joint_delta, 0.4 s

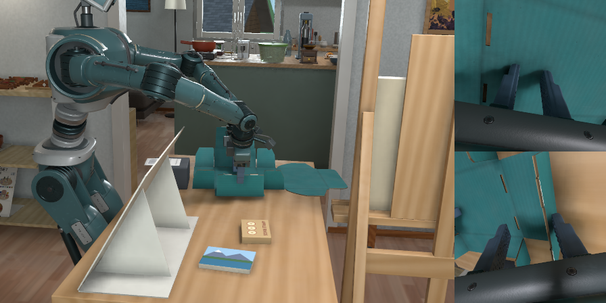R joints 90 41 -115 83 -64 52 -151, 511 -167 82, -1 40 -92, 0 -92 -40, 55. L joints 82 21 -113 75 96 -56 52, 511 82 17, 0 -16 -99, 0 -99 16, 28. Torso joints 409. Base. Camera 414 -1687 590, 4 96 -28, 100 -3 2

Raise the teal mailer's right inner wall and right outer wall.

R495495502490503502495499 L485498500486501513487501 T499
